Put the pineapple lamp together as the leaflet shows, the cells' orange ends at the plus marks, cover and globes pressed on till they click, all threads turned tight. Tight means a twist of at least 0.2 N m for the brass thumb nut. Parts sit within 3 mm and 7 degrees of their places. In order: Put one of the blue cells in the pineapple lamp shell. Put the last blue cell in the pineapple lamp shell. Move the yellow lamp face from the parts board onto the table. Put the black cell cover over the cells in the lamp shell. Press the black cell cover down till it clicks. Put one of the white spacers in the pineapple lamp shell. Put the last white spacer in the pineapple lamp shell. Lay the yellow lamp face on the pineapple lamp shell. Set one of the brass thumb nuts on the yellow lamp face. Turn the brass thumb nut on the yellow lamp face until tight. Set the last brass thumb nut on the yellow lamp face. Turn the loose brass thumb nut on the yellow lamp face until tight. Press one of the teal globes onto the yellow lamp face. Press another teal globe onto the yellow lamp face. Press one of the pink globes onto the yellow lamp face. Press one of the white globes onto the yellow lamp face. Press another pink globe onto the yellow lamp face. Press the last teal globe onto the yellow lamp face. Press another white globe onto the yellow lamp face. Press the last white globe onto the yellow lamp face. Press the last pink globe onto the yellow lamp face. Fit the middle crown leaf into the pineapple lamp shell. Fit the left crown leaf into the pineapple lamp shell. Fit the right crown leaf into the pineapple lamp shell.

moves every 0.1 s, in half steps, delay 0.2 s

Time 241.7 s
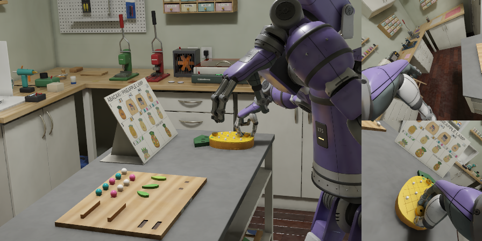C515 R562663797501600499402501520030t515524624i523569626m506569625r490541566e611609728 L528570531500600500593500537096t515512623i521394624m504394625r487393622e593573505

hold
hold
hold
hold
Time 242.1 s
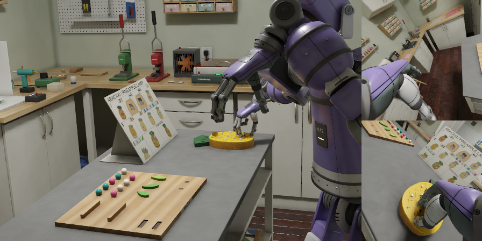C515 R562663797500600500401500490030t515524624i523569626m506569625r490541566e604604734 L528570531500600500593500537096t515512623i521394624m504394625r487393622e593573505

R500500500501506498500t500504500i500494500m500495500
R500498500501518498500
R501500498501552498500t500504500i500494500m500495500
R501500498500590500500t500504500i500496500m500495500
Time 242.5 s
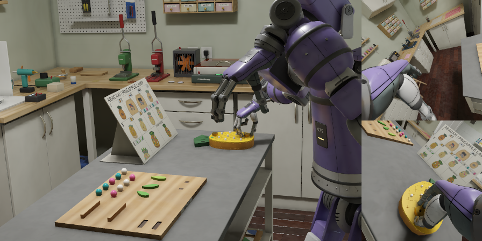C515 R562663797501600500400501493025t515526624i523566626m506566625r490541566e604604733 L528570531500600500593500537096t515512623i521394624m504394625r487393622e593573505

R501500498502608501500t501506499i500496499m500498499e565552427
R500500497503610502500t503519494i498490496m500492496r500500497
R498500499502610501500t504531488i497484494m499486493
R498500499500610503500t504528489m499487494r500500497e485552458
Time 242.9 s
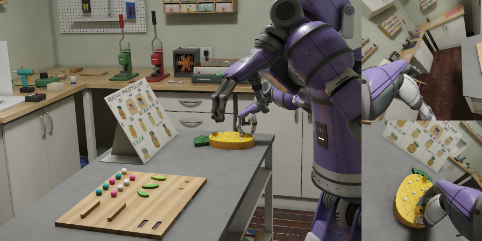C515 R562663797502600500414501552019t515528624i524563626m506563625r490541566e616612723 L528570531500600500593500537096t515512623i521394624m504394625r487393622e593573505

R497498500502612501500i498484494m500486494r500500497
R500498500502612501500t504526490i498485495
R500498500501614498500t504525491r500500497
R499498502501614498500t504523492i497487496m499488495r500501497
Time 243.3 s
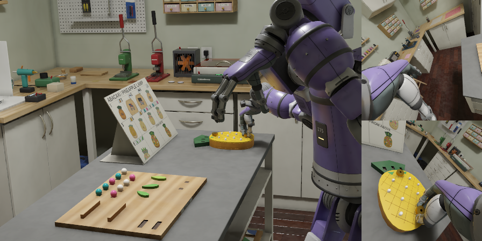C515 R562663797500600500477500597016t514531624i524561625m506563625r490541562e614622714 L528570531500600500593500537096t515512623i521394624m504394625r487393622e593573505

R497500500501616498500t504521493i498488496
R498500499500616500500t504519494i498490496m499490496r500501497
R498500499498616499500t504517495i498491497m500491497
R498500499498614499500t504516495r500501498
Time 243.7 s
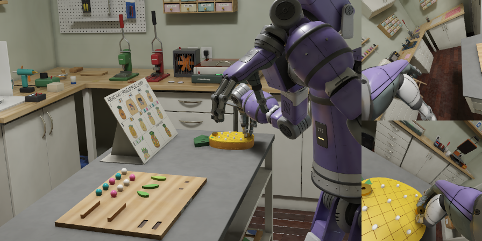C515 R562663797500600501555499584016t514530624i524561626m505563625r490542558e595629714 L528570531500600500593500537096t515512623i521394624m504394625r487393622e593573505

R498498499498616499500
R498498499498612499500t504516495r500501499
R497498498498580499500t504517495
R497498498498534499500
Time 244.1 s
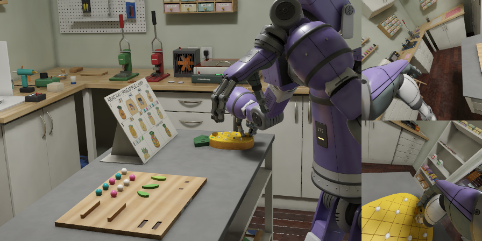C515 R562663797500600501596500528017t514530624i524561626m506563625r490543556e572623722 L528570531500600500593500537096t515512623i521394624m504394625r487393622e593573505

hold
hold
hold
hold
